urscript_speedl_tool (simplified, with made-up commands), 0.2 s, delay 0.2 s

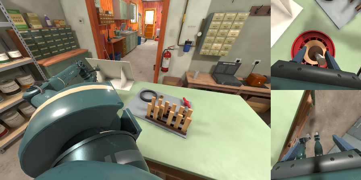R 390 310 -80, 0 100 0, 46 0 -89, 110. L -266 423 599, 43 90 6, 14 -1 -99, 63. Base. Head 63 35. Camera 1389, 0 58 81, 100 0 0

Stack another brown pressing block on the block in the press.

right: speedl(in_tool([0.000, 0.000, 0.000, 0.00, 0.00, 0.00]), a=5)
right: rq_move(0)
left: speedl(in_tool([0.085, 0.039, -0.082, -0.19, -0.02, 0.39]), a=5)
left: rq_move(110)
set_base([0.000, 0.000, 0.00])
set_head([0.00, 0.00])
